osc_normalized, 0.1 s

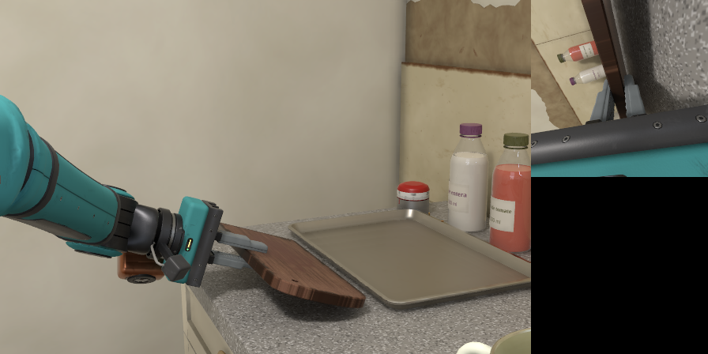R 415 383 57, 94 0 -34, -34 0 -94, 15. Camera 124 -503 387, 32 92 -23, 94 -34 -2

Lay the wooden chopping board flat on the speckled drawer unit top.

[0.000, 0.000, -0.005, 0.000, 0.000, 0.000, 1.00]
